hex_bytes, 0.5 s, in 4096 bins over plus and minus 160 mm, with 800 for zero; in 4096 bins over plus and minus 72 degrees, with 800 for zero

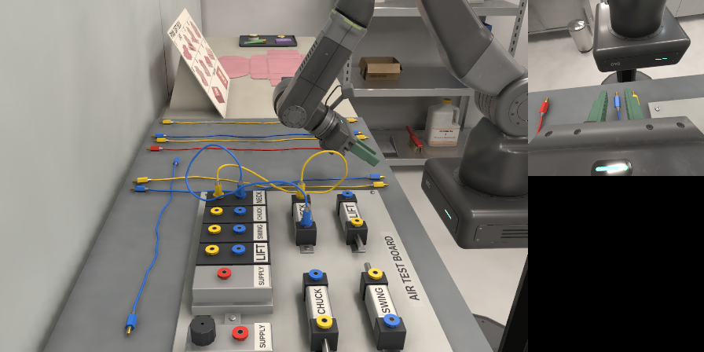R 237 466 977, 81 59 1, 1 1 -100, 27. Base. Camera 524, 0 47 88, 100 0 0

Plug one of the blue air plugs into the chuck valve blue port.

7B87F286D7FB81F7F2C0C800800800
